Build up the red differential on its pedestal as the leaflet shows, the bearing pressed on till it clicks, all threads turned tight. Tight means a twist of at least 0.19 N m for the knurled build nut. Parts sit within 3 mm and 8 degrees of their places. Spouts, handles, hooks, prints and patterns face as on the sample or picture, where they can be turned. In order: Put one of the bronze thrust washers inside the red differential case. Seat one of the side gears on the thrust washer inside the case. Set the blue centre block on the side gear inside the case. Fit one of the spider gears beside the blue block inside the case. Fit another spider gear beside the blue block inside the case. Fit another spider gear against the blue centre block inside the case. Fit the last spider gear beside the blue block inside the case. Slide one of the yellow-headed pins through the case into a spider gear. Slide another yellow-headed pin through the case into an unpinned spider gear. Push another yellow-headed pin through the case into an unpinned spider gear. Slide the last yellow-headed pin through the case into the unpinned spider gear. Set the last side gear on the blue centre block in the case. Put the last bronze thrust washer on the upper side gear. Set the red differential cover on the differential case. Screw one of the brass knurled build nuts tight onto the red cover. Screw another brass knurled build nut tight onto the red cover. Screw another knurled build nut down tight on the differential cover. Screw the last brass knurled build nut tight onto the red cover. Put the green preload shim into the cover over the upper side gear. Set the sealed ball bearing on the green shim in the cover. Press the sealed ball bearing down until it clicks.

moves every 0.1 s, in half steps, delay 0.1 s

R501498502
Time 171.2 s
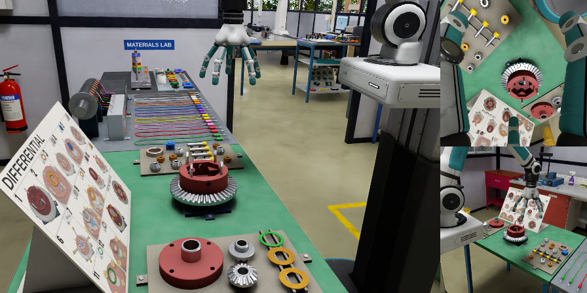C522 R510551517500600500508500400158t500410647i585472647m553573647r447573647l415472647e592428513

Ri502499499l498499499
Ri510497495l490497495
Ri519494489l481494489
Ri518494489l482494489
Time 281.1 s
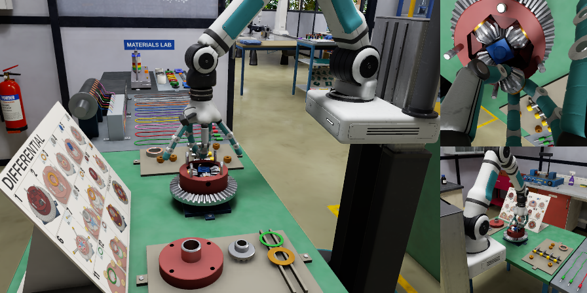C522 R489596477501600500479500598022t500481647i601468639m511515647r489515647l402468641e560467508

hold
R501512502501498502500
R501526502
R501528502
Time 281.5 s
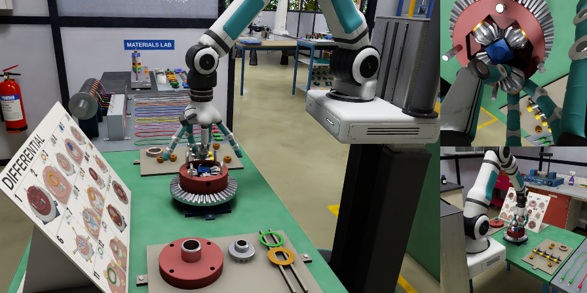C522 R489597477500600500479500598022t500481647i601468639m511515647r489515647l402468641e560467508

R501520502t500504498m499496498r501497498
R501510502t500501499m500499499r500499499
Rt500499500m500501500r500501500
Rm501501500
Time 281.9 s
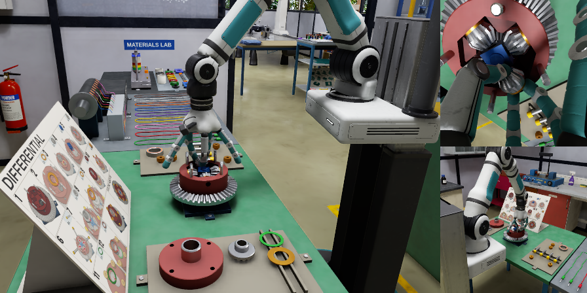C522 R489602477500600500478500598022t500481647i601468639m511515647r489515647l402468641e557469507

Rt500499500r499501500
Rt500499500m501501500
Rt500497500m502503500r497503500
Rt500494500i504499497m505506500r496505500l495498497
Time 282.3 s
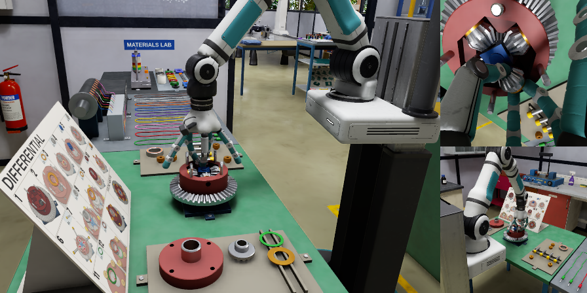C522 R489602477500600500478500598024t500479647i601468639m511516647r488516647l402468641e557469507

Rt500494500i508497494r496505500l490497493
Rt500494500i509497493l489497492
R503498500i508497493m501500500r500501500
R503496500t500495501m499498500r501499500l494498495
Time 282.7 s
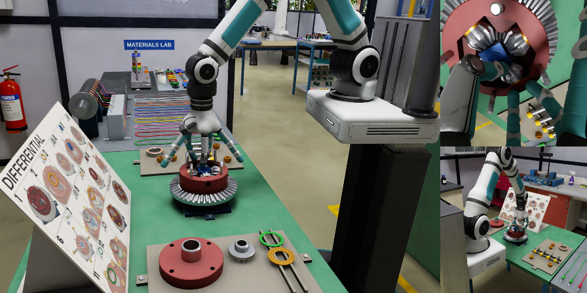C522 R489602478500600500478500598035t500476645i607465634m515522647r484521647l394466635e557469507

R503494500i503499497
R501492502t500496502i503499497l497499497
R501490502
Rt500499502
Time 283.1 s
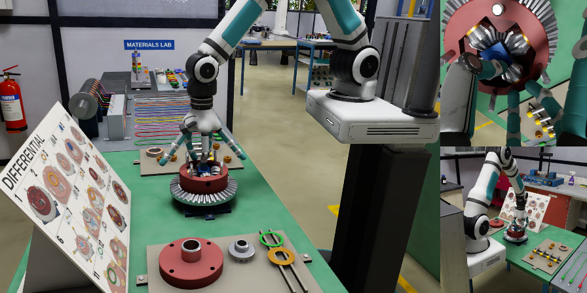C522 R489602477500600500478500598035t500473646i610464631m515520647r485520647l389464631e557469507

Rt500503500
Rl497499497
Rt500503499
R502494503
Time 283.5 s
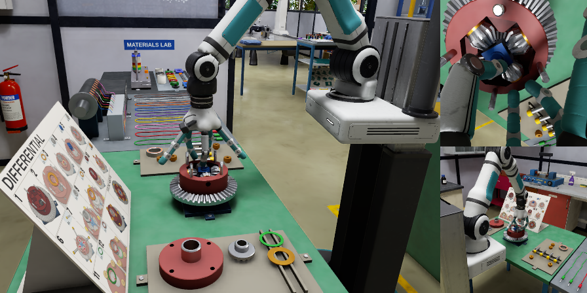C522 R489601477500600500478500598035t500474647i611464631m514520647r485520647l389464631e558469507

R502476503l498499498
R502458503
R501452502
R501460502
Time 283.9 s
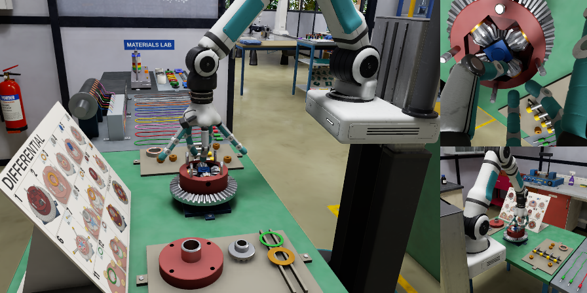C522 R489597477500600500478500598034t500475647i611464631m514520647r485520647l387463629e560467508

R501476502
hold
Rl501500500
hold
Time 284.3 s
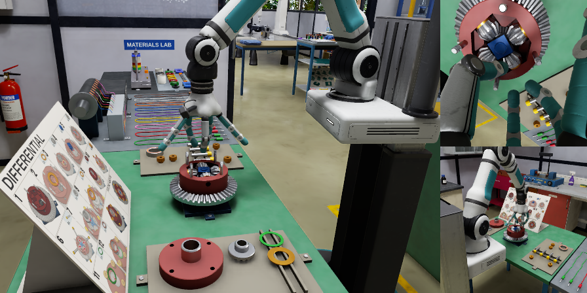C522 R489591477500600500478500598034t500475647i611464631m514520647r485520647l387463629e563465509

R503498500500498500500t500502500i502499498m499498500r501498500
R504502492500488500500t500505500m497496500r503496500
R505508484500476500500m497496500r503496500
R507516480500470500500t500505500m497495500r503496500
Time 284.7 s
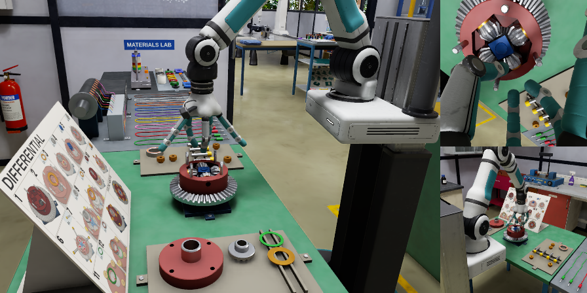C522 R490592477500600500475500597030t500477647i612464630m514519647r486519647l391464633e563465509

R508520477498468501500t500502499m499498499r501498499
R509526476498468501500t500504498i498501502m497496498r503496498l498500498
R509526476500468500500t500502500i500500499m499499500r501498500l496499496
R505524484500476500500t500502499i499500500m498498499r501498499l496499496
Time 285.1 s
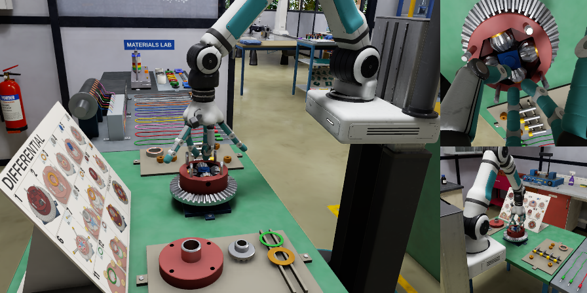C522 R491596471500600500453500589020t500482646i612463630m511514646r489515646l392465633e561467506

R502522493500484500500t500502499i498501502m498498499r501498499l498499499
R502518499t500498501i503499497m500501501r500501501l495498495
R503516500t500501500i503499497m499499500r501499500l496499496
R502510503t500502499i500500499m499498499l502501501
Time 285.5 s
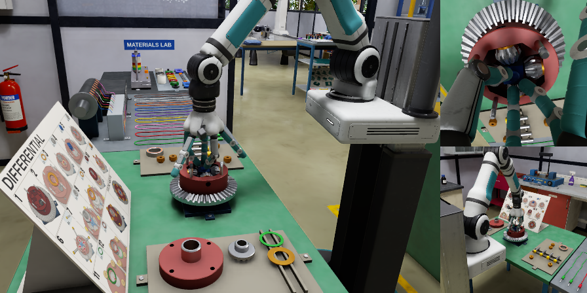C522 R491601469500600500442500582015t500484645i608465634m509512645r490513645l392465633e558470503

R502502503t500500501i504499497m501501500r500500501l498499498
R502498503499492498500i502499498r499501501
R501498502499484498500i506498495r499502501
R501500502500482500500i504499496r499502501
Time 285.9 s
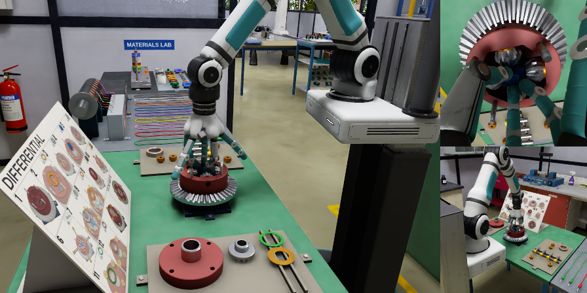C522 R491603469500600500441500580016t500484646i609465633m510513646r491512646l389464630e557470503

R501500502500482500500r499502501
Ri504499496r499502501
R502498503t500498501i502499498
R502486503r499503501
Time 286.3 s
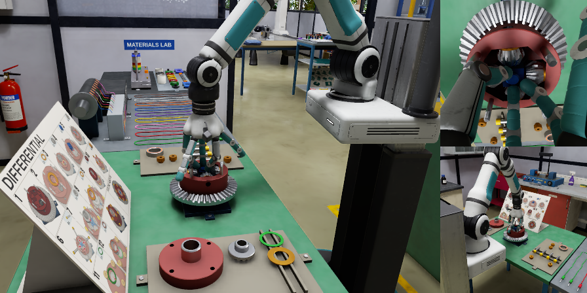C522 R491603469500600500432500573017t500484646i609465632m510514646r491513646l388463629e557470503

R501474502i503499498
R501478502i504499496r499500500
Rt500501500i503499497r500499500
hold
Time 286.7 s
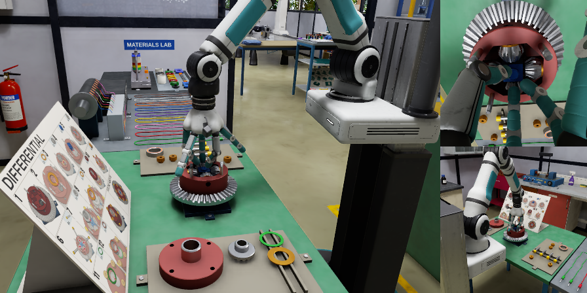C522 R491599469500600500432500573020t500482647i611464631m510514646r490515647l388463629e559469504

R501498502
R501494502
R501476502
R502458503
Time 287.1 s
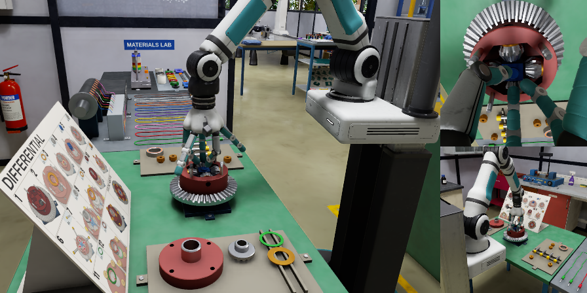C522 R491599469501600500432500573018t500483647i613463629m510514646r490514647l388463629e559469504

R502450503
R502456503
R500472500
hold
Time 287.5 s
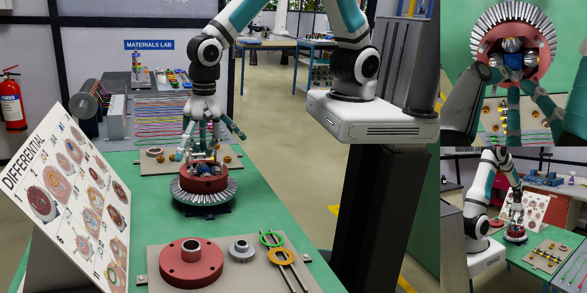C522 R491590469500600500432500573018t500483647i613463629m510514646r490514647l388463629e563466506

hold
hold
Rt500499500m500500501
Rt500489503i496501503m506508504r494508503l503502503
R502498503t500474507i488504510m519526508r482525507l512504510
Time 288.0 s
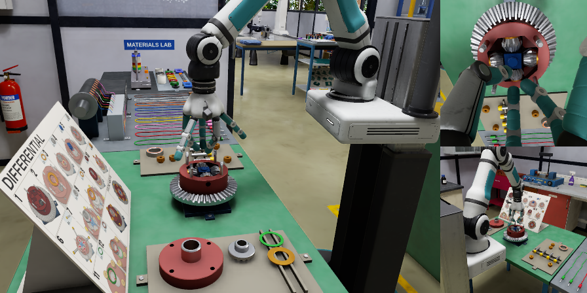C522 R491589469500600500432500573019t500483647i613463629m511514647r490514647l388463629e564465506

Rt500446504i480507514m529541505r470542505l518506513
Rt500440497i477507514m536549496r464550496l519506512
Rm525535494r475535494l516505509
Rt500479494m515520494r486519494l511504505
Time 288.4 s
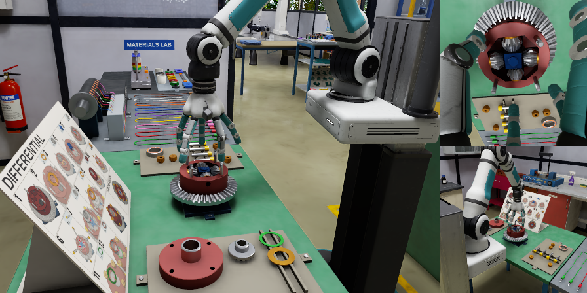C522 R491589469500600500432500573132t500424651i592470644m542559652r457559652l406469642e564465506

Rt500492497i496501502m507509496r494509496
Rt500499499m503504498r497504498
Rt500498500l501500501
Rt500499500l502500501
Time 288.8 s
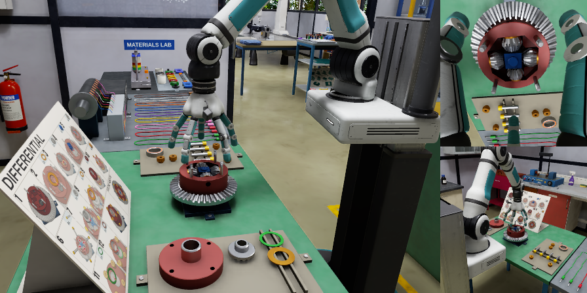C522 R491589469500600500432500573158t500412647i586472647m553572647r448572647l414472646e564465506

R503492510498492501500t500508500i496502500m498497500r502497500l505501501
R504480525498482501500t500512500i493503500m496494500r504494500l508503500
R504482542500474500500i491503500m494492500r506492500l510503500
R506496561500470500500t500507499i491503499m494492499r506492499l510503499
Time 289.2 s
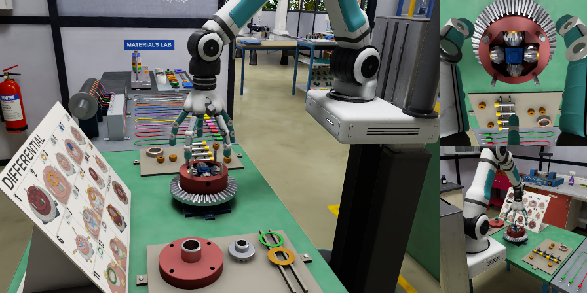C522 R491587472500600499426500567149t500420647i580474647m549568647r451568647l421474647e565464508

R504510569500470500500t500505499i490503499m494492499r506492499l510503499
R504516572501472502500t500505500i490503500m494492500r506492500l510503500
R506518571501474502500t500505500i490503500m494492500r506491500l510503500
R506518571500474500500t500506500i490503500m493491500r506491500l510504500
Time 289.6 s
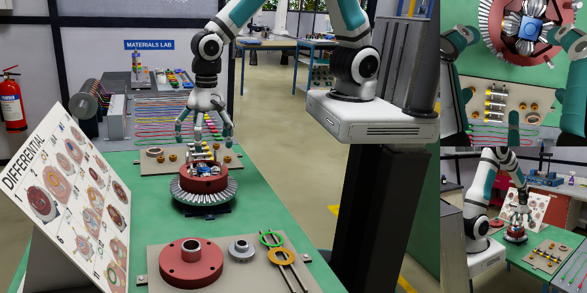C522 R492589484500600500414500551130t500426647i569478646m543559647r458559646l432478646e566462513

R506520571500474500500t500507500i489504500m493491500r507490500l511504500
R506520571500474500500t500508500i489504500m493491500r507491500l511504500
R507522570502474499500t500508500i489504500m493491500r507490500l511504500
R506524568503472500500t500508500i489504500m493490500r507491500l511504500
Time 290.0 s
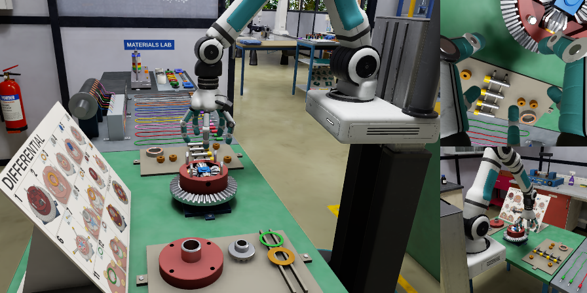C522 R493594501500600499405500532104t500436647i555482647m534547647r466546647l446483647e566462517

R505528566501470502500t500508500i489504500m493490500r507490500l511504500
R504530565500470500500t500508500i489503500m493490500r507490500l511503500
R504536562500470500500t500509500i488503500m493490500r507490500l512503500
R503542558501470502500t500510500i488503500m493490500r507490500l512503500
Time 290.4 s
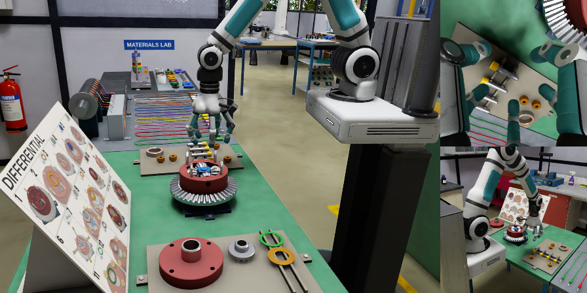C522 R494601514500600500401500510078t500446647i542486647m526536647r475535647l459487647e563463522

R504548549501468502500t500511500i488504500m493491500r507491500l511504500
R506556538500468500500t500511500i489504500m493491500r506491500l510504500
R504554525500474500500t500511500i495502500m497495500r503496500l505502500
R501546512501480502500t500511500i495502500m497496500r503496500l504501500
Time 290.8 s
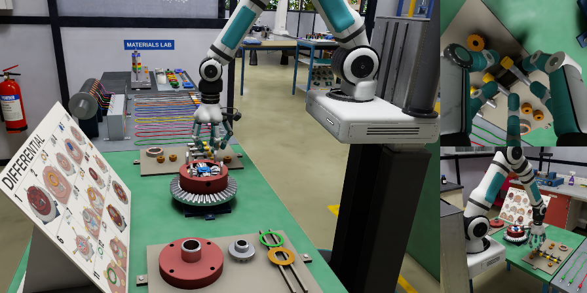C522 R494612524500600499401500487052t500459647i529490647m518525647r482524647l471491647e556467526

R501530504501486502500t500511500
Rt500502499i495502498m497496498r503496498l505501498
Rt500503498i493502497m496494497r504494497l507502497
Rt500503500i501500500m500499500r500501500l500501500
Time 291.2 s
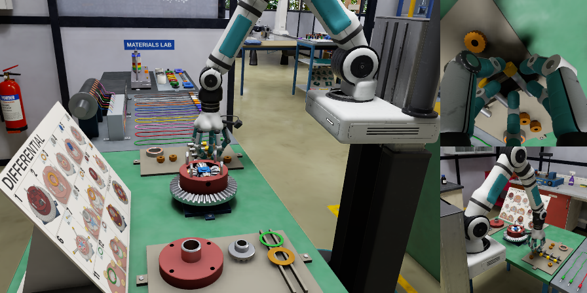C522 R494617524499600500402499479039t500469646i524492646m515521646r485521646l476492646e551470526

Rt500502500i499500500m500499500r500499500l501500500
Rt500503499i497501499m498498499r502498499l502501499
R501506502t500501500i502499501m501502501r499502501l498499501
R502518503i501500500m500501500r500501500l499500500
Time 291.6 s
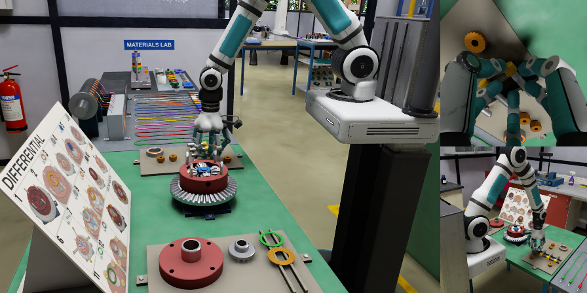C522 R494617524499600500402499479033t500472645i522493645m514519645r486519645l478493645e552470526

R502526503t500503500i497501499m498497499r502497499l503501499
R502526503t500501501i502499501m502502501r498502501l498499501
R501518502500498500500
hold
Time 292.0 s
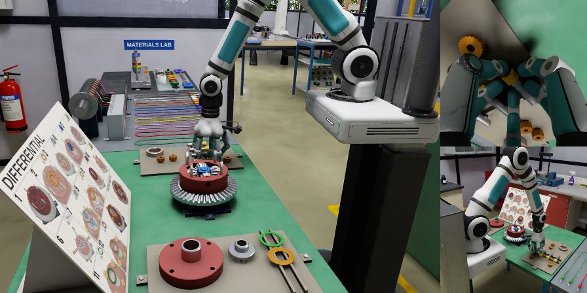C522 R494623525500600500402500479033t500474646i523493646m514519646r486519646l477493646e548473526

R501500502500500500500
Rt500501500m499500500
Rt500504500i496501500m497497500r502497500l502501501
Rt500506500i495502500m497496500r503496500l504502500
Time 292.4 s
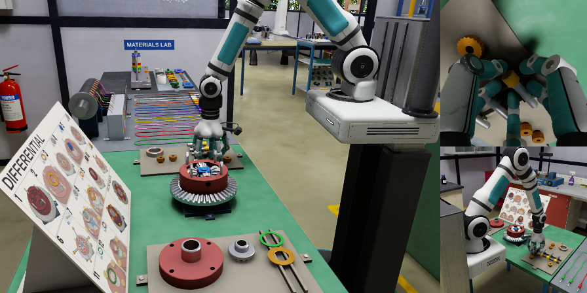C522 R494623525500600500402500479037t500474647i525492647m516521647r484522647l476492646e547474526

Rt500506500m497496500
Rt500506500i495502500m497495500r503496500l505502500
Rt500501500i495502500m499499500r503496500l504502500
Ri495502500r503496500l504502500
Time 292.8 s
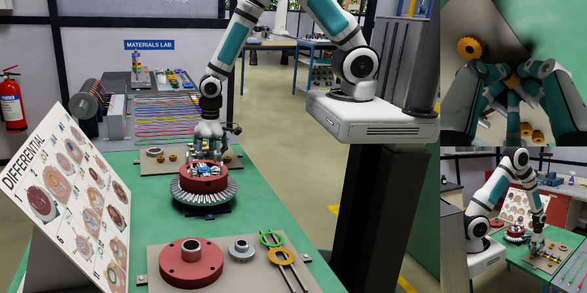C522 R494623525500600500402500479027t500480647i519494647m513518647r487518647l481494647e547474526

Ri495502500r500500499l505502500
Ri494502499r500501499l505501500
Ri499500499l505501500
Rt500504499i495501498m497496498r503496499l504501498
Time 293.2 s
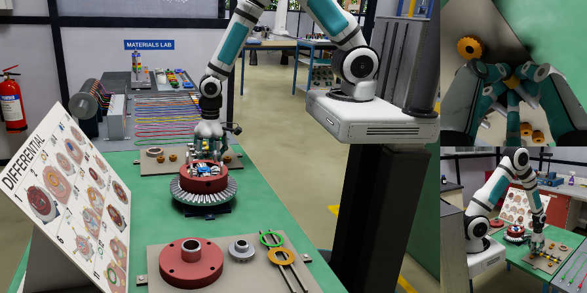C522 R494623525500600500402500479027t500479647i516495648m514518647r487517647l484495647e547474526

Rt500507497i491503495m494492495r506492496l508502495
Ri490503495r506492496
R501494502t500504498i492502496m495495497r505495497l506501496
R501486502
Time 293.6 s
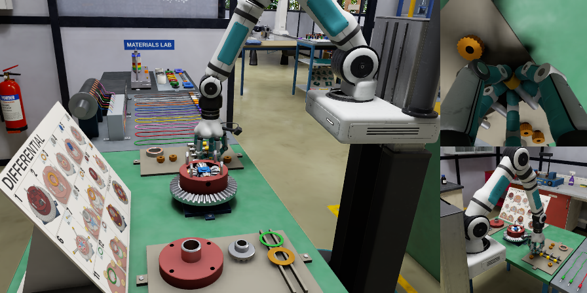C522 R494623525500600500402500479022t500482646i515496647m513515646r488515646l485496647e547474526

R501474502r505496498
R503464500i492501496m495496498
R510452490
R521440472
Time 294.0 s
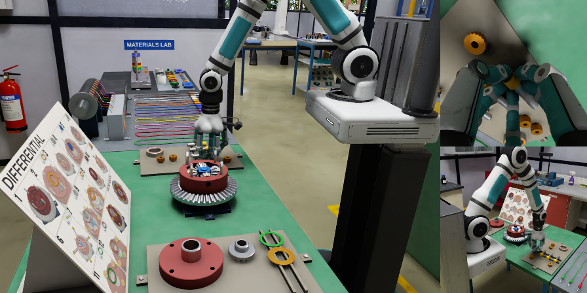C522 R494618525500600500402500479022t500482646i515496647m513515646r488514647l485496646e550471526

R539442448t500504498i491501496m495496497r506496497l508500497
R555456426t500505497i490501495m494495496r506495496l508501496
R562468413i489501494m493495496r507494495l509501495
R563474410
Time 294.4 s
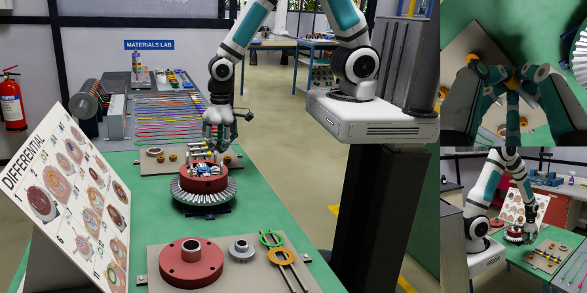C522 R503607512500600500402500479021t500482646i515496647m512515646r488514646l485496646e562463522

R564476412r507495496
R564476412l509500496
R566478411
R566482411
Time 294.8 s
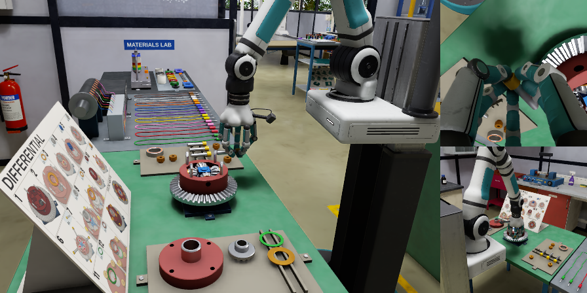C522 R516602493499600501402500479021t500482646i515496646m512515646r488514646l485496646e573459516

R557502422
R544528442
R518538464
R490528483
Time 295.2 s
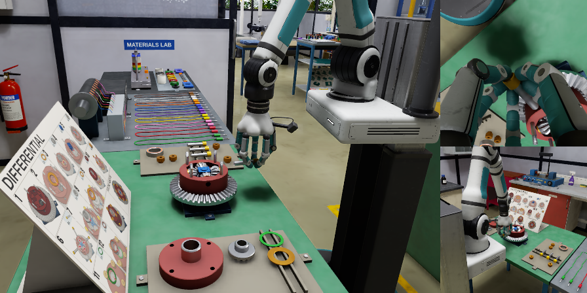C522 R527605478500600501402500479021t500482646i515496646m512515646r488514646l485496646e577458510

R481514494i489500495l509500496
hold
hold
hold
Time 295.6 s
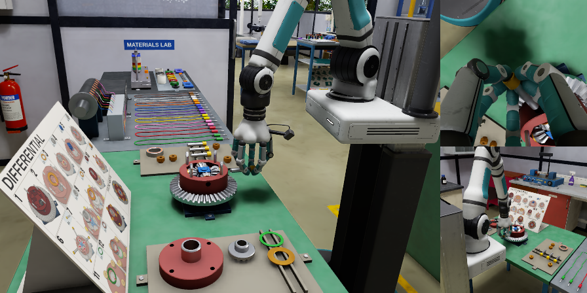C522 R524608476500600500402500479021t500482646i515495647m512515646r488514646l485495646e573461507

R501498502
R498498501
R496500501
R491500502i488500494m493496497r508495496l509499496
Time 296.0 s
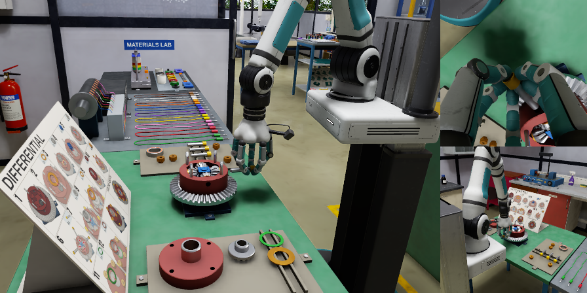C522 R524608476500600500402500479021t500482646i515495647m512515646r488514646l485495646e573461507

R490500500
R489498498
R487498500
R484498499
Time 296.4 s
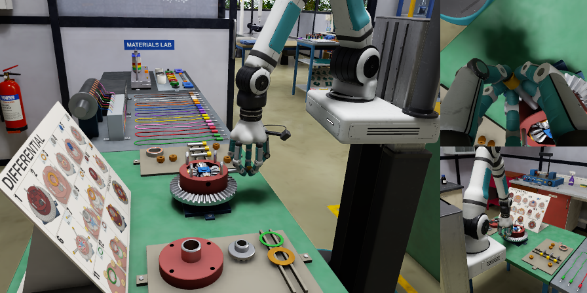C522 R522608475500600500402500479021t500481646i515495647m512515646r488514646l485495646e571462506

R483498498
R482498496t500504498i492500496m495498498r506497497l506499497
R483498498t500501499i498500499m499499499r502499499l502500499
R486498498t500499500i501500500m500501500r500501500l499500500
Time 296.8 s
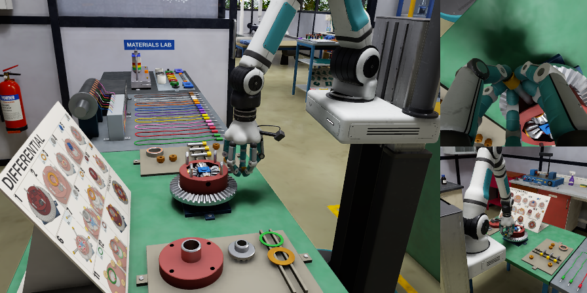C522 R517608474500600500402500479021t500481646i515495647m512515646r488514646l485495647e569463505

R493498500m500501500r500501500
R498496501498502504500t500499500m500501500r500501500l499499500
R502492503496502515500t500499500i501499500r500501500
R502486503493500528500t500498500m500502500r499502500l498499500
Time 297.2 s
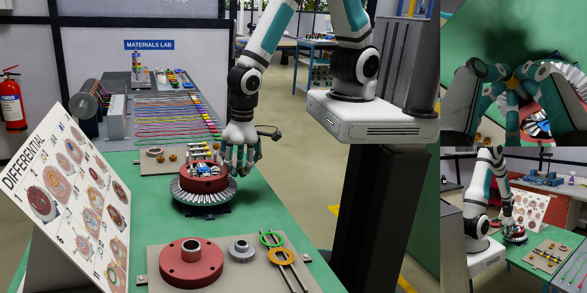C522 R516608474498600499402498479024t500480646i517495647m514515647r487515646l483495647e568463505

R505482504494498535500t500499500m500503500l499499500
R505482504494500535500i501499500
R502486499493500528500i504499500m500501500r501501500l497499500
R497490500494500519500r501501500
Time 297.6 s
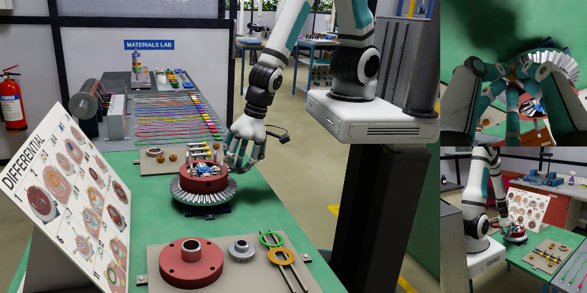C522 R516605474474597495406474480028t500478646i518494647m514518647r486516646l482494647e576459508

R493494500495500514500
R486496498
R483498498500500503500l499500500
R480498497
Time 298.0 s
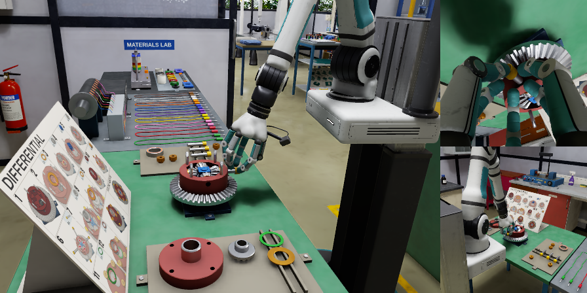C522 R513604473467594492408466480028t500478646i521493647m514518647r487517646l480493647e578458509

R479498498
R479498498
R484498499
R492498499
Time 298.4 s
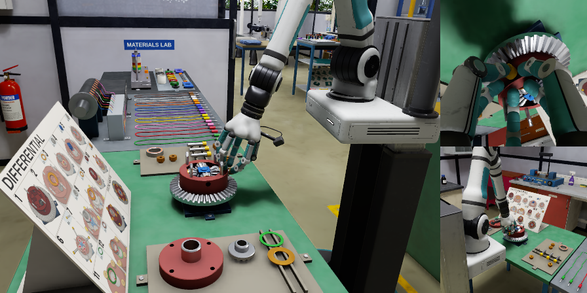C522 R509604473467594492408466480027t500478646i521493647m513517646r487517646l479493647e576459508

hold
hold
R505484504
R506468505
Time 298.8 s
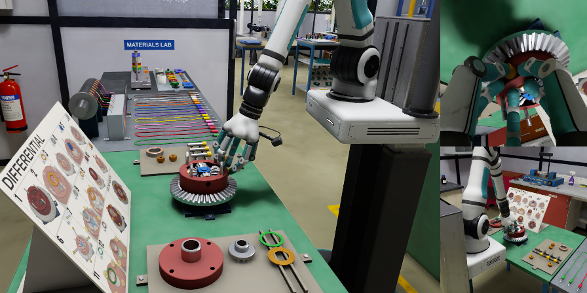C522 R508604472467594493408466480028t500478646i521493647m513518646r487517646l479493647e575460508

R505450504
R502440506500500497500t500498500i502499499m501502500r499502500l498499499
R495442526502500493500t500495500i505498499m503504500r497505500l495498499
R487456552503500488500l495499500
